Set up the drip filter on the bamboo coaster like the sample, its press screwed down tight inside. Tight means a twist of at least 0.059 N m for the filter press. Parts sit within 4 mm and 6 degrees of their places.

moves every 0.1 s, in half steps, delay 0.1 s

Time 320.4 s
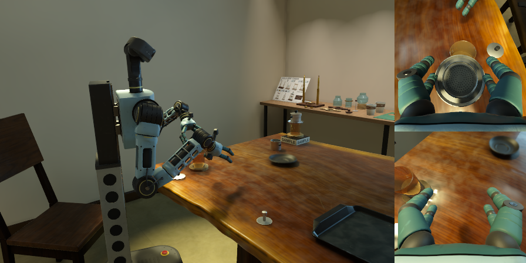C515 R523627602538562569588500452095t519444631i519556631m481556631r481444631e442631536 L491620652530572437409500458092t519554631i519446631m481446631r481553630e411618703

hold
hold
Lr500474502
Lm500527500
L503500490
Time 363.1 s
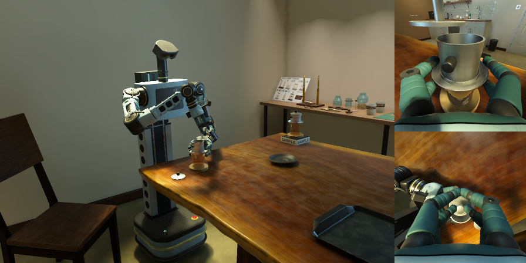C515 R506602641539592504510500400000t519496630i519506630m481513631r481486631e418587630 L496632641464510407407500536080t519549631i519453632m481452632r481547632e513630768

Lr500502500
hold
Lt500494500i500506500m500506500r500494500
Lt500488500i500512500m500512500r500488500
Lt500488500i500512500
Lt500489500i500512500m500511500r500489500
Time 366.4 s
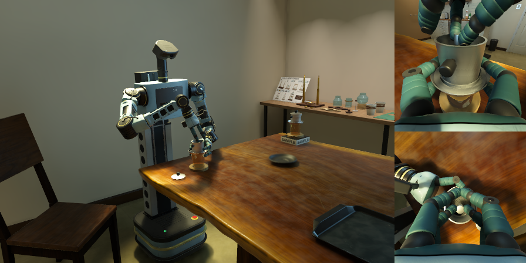C515 R500614641539592504510500400000t519496630i519506630m481513631r481486631e409593631 L496632640464510407407500536056t519536631i519464631m481459631r481540631e513630768

R498504502
hold
hold
hold
hold
R500500500500524500500e506510504
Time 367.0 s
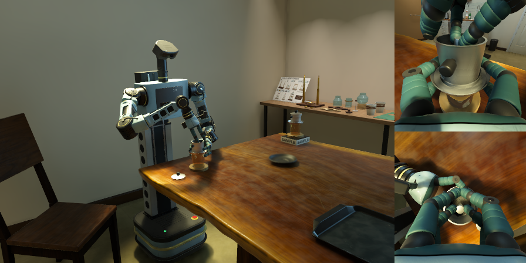C515 R500615641539592504510500400000t519496630i519506630m481513631r481486631e408593631 L496632640464510407407500536056t519536631i519464631m481459631r481540631e513630768

R498500496500552500500
R498500494500590500500
R497500490500620500500
R495500492500638500500e546478497
R493500491500648500500e555440484
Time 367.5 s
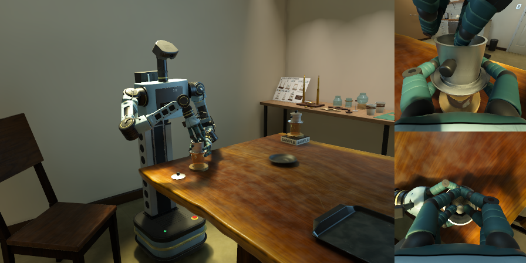C515 R500615639535592485461500408000t519496630i519506630m481513631r481486631e411595632 L496632640464510407407500536056t519536631i519464631m481459631r481540631e513630768

R488500493498650500500e560406476
R486500493498652500500e567388480
R484500497498652500500e577382493
R484500499498654500500e578384505
R484500501498654502500e573384515 Le500500498
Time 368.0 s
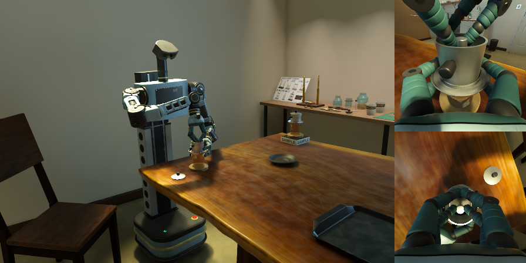C515 R497615637505593462401500488000t519496630i519506630m481513631r481486631e423578629 L496632640464510407407500536056t519536631i519464631m481460631r481540631e513630768

R486500505498654502500e565384524
R488500507498652500500e560390532
R489500509498654500500e548410533
R491500511498654500500e534450526
R495500514500654500500e521484515
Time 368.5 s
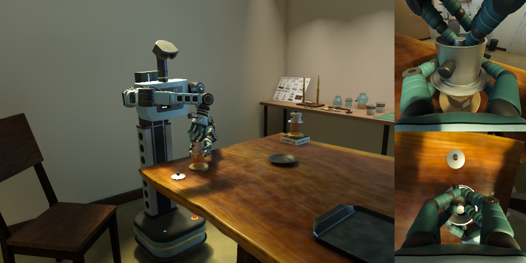C515 R493615638468592477442500581000t519496630i519506630m481513631r481486631e436556633 L496632640464510407407500536056t519536631i519464631m481459631r481540631e513630768

R499500514500652500500
R501500514500652500500
R503500514500652500500
R505500514500650500500 Lt500490499m500525496r500476496
R507500511500630498500
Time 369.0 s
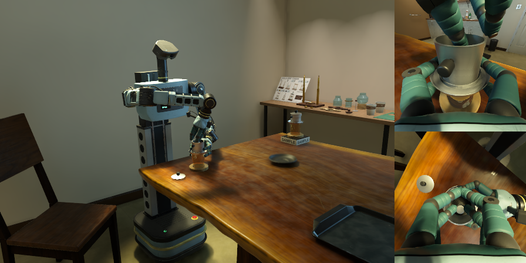C515 R493615642465592516543501590000t519496630i519506630m481513631r481486631e437555634 L496632640464510407407500536056t519535631i519463631m481460631r481540631e513630767

R508500507502604498500
R506500504502566498500
hold
hold
R500500500
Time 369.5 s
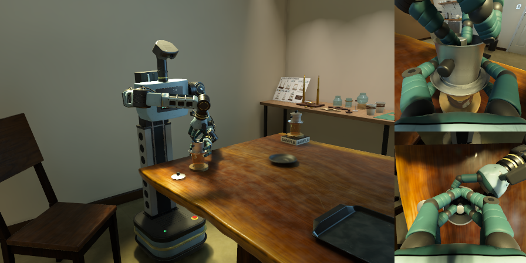C515 R494615644479592533585500553000t519496630i519506630m481513631r481486631e430557630 L496632640464510407407500536056t519536631i519463631m481460631r481540631e513630767

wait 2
Rt500514492i500476485m500472485r500528485
Rt500503497i500490494m500484493r500516493
Rt500490501i500506500m500499499r500501499
Rt500486501i500513501m500505500r500495500
Rm500505500r500495500
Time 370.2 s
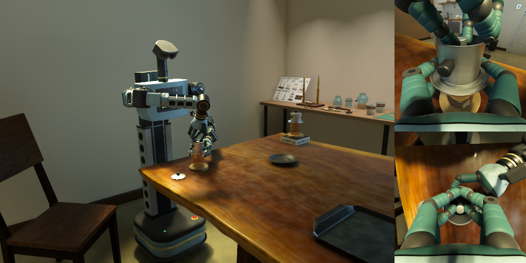C515 R494615644480592533585500552000t519493629i519506629m481514631r481485631e430557630 L496632640464510407407500536056t519536631i519463631m481460631r481540631e513630767

Rm500505500r500496500
R498498502500500500500t500498501m500503500
hold
R498494502r500497501
R500486502
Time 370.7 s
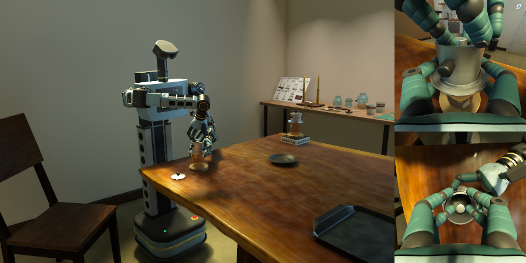C515 R494615644480592533585500552021t519481631i519518631m481518631r481482630e429557630 L496632640464510407407500536056t519536631i519463631m481460631r481540631e513630768

R498480502500486500500
R496482500500462500500m500500501r500499500
R494488498500428500500m500499500r500501500
R492494493500392500500
R493496489500364500500
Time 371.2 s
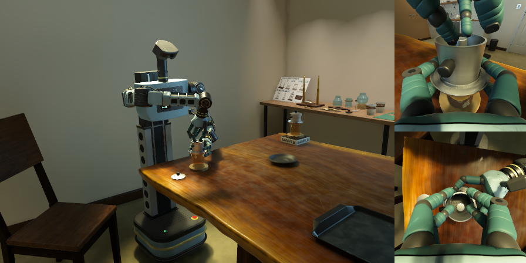C515 R494613643473592528570500571021t519481631i519519631m481519631r481481631e432555631 L496632640464510407407500536056t519536631i519463631m481460631r481540631e513630768

R495498490498350500500e540472527
R497498488498344502500e528462524
R499498488498342502500e513464515
R503498486498342502500e498468506
R505498488498342502500
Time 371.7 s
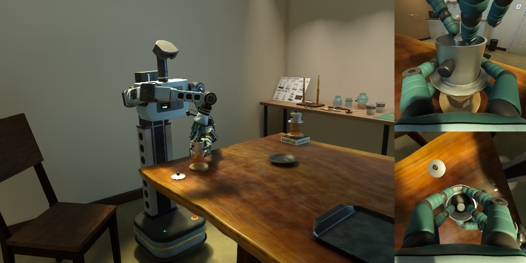C515 R493613639463592490473500596021t519481631i519519631m481519631r481481631e438551636 L496632640464510407407500536056t519536631i519463631m481460631r481540631e513630768

R509498491498344500500
R511498493500344500500
R512498495500344500500
R512498499500344502500
R512498503500344500500
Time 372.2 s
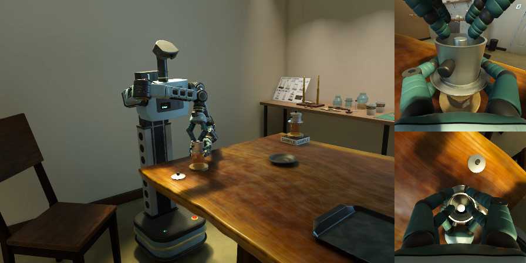C515 R496613637493592462402500519021t519481631i519519631m481519631r481481631e431546633 L496632640464510407407500536056t519536631i519463631m481460631r481540631e513630768

R512498507500344500500
R511498509500342500500
R509498511500342500500
R507498512500342498500
R505498514500344498500
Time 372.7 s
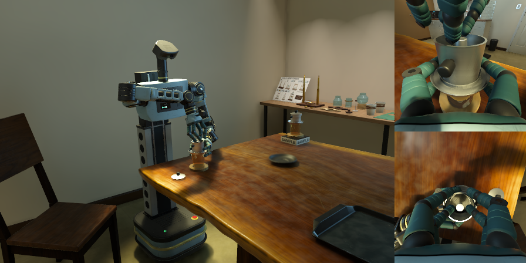C515 R499613638529593476439499421021t519481631i519519631m481519631r481481631e414548627 L496632640464510407407500536056t519536631i519463631m481460631r481540631e513630768

R503500516502344498500
R501498514502344498500
R497500514502344498500
R495498514502344498500
R493502514504356498500e540526501
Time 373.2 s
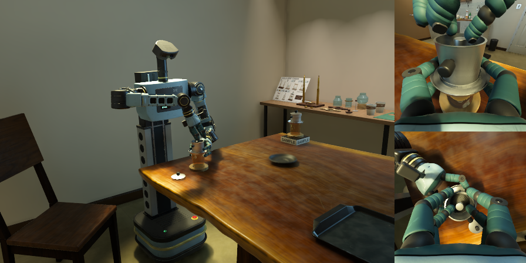C515 R500613642534593516543500410021t519481631i519519631m481519631r481481631e405555625 L496632640464510407407500536056t519536631i519463631m481460631r481540631e513630768

R493506514504378498500e548520503
R493510510502412498500
R496512506500450498500
R498512504500478500500t500506500i500495500m500495500r500505500
hold
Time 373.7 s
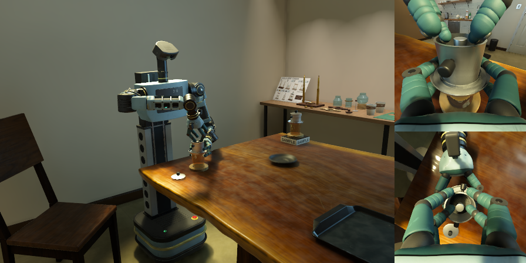C515 R498614644517592535591500458021t519482631i519519631m481519631r481481631e412560625 L496632640464510407407500536056t519536631i519463631m481460631r481540631e513631768

R498504502t500506500m500495500r500505500
Rt500506500i500495500m500495500r500500499
Rt500506500i500495500m500501500r500500499
Rt500506499m500500499
R500500502t500505499i500495500m500501499
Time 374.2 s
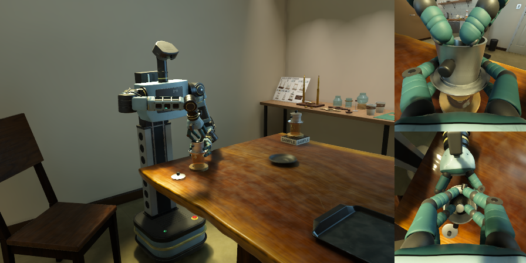C515 R498615644516592536591500459003t519492632i519511631m481515632r481483631e413560625 L496632640464510407407500536056t519536631i519463631m481460631r481540631e513631768

Ri500495500r500500501
Rt500502500i500495500r500499500
Rt500501500i500499500m500499500r500501500
R500500500500512500500t500506497i500491495m500490497r500510496
R502500500500534500500t500513493i500481489m500480491r500521491
R504500498500568500500t500519488i500471481m500471484r500530484
